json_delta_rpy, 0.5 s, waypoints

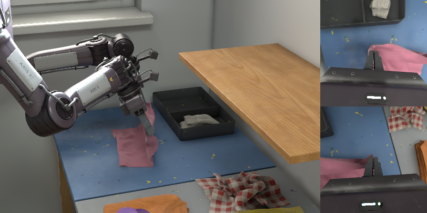R 506 26 112, 42 -22 -88, -6 -98 21, 2. L 510 240 113, 30 1 -95, -1 -100 -2, 2. Base. Camera 299 -1371 845, 15 90 -42, 99 -16 1

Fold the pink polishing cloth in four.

{"right": {"position": {"x": 46.9, "y": -1.9, "z": -26.7}, "rotation": {"roll": 0.3, "pitch": 10.0, "yaw": -1.9}, "grip": 0.05}, "left": {"position": {"x": 48.5, "y": -1.4, "z": -28.1}, "rotation": {"roll": -0.3, "pitch": 5.8, "yaw": -0.7}, "grip": 0.00}, "base": {"forward": -0.1, "left": -0.1, "turn_left": 0.0}}
